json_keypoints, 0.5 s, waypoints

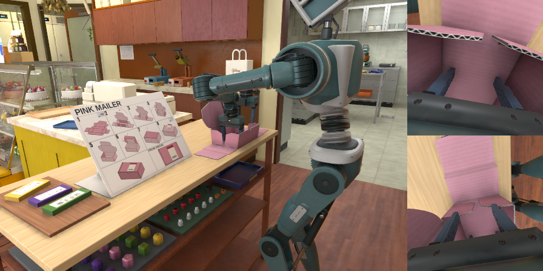R 399 -103 85, 0 0 -100, -100 -3 0, 66. L 395 33 16, 0 -13 -99, 100 0 0, 80. Base. Camera -247 1150 430, 56 -77 -29, -81 -58 -2
{"right": {"points": [399.0, -103.9, 205.3, 442.2, -102.3, 85.4, 356.0, -104.6, 85.3]}, "left": {"points": [394.8, 48.5, 134.8, 445.1, 33.1, 15.9, 345.0, 33.0, 15.7]}, "base": [0.0, 0.0, 0.000]}

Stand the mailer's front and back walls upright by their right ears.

{"right": {"points": [401.3, -105.2, 188.6, 437.9, -104.2, 68.3, 363.1, -106.0, 68.8]}, "left": {"points": [396.8, 52.2, 163.1, 420.5, 36.3, 44.4, 375.2, 36.0, 44.0]}, "base": [0.0, 0.1, 0.000]}
